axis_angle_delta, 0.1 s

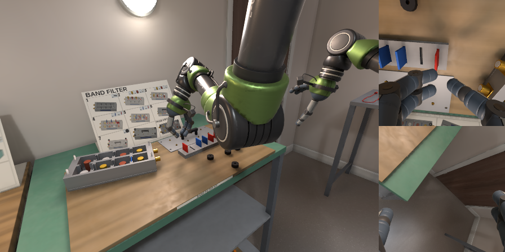R 395 -222 185, 67 -7 -74, 62 -48 62, 126, tips 0 -75 146, 12 74 147, -12 74 147. L 537 212 113, 15 -3 -99, -18 98 -6, 12, tips 0 15 145, 12 -14 146, -12 -14 147. Base. Camera -70 411 404, 86 -34 -38, -39 -92 -6

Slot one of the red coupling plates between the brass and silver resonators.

right position: 0.0 0.0 0.0; rotation: -0.72 -0.65 0.25 0.1; index: 0.0 0.0 0.0; middle: 0.0 0.0 0.0
left position: 0.1 -1.6 -1.0; rotation: 0.03 0.24 0.97 1.2; gripper: 1.3; thumb: 0.0 0.0 0.0; index: 0.0 0.0 0.0; middle: 0.0 0.0 0.0
base: 0.0 0.0 0.0
